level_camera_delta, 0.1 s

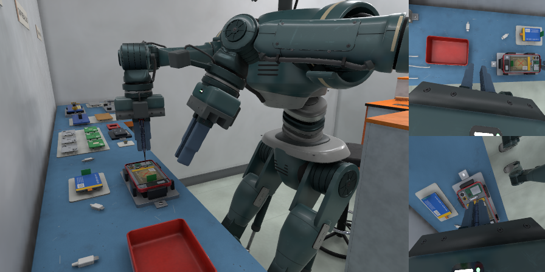R -154 203 631, 1 100 1, 97 -1 26, 9. L -37 155 424, -48 87 -12, -25 -1 97, 16. Base. Camera 290, -1 28 96, 100 2 0

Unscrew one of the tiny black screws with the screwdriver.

R501500500500554501491 L500500500 B500500500
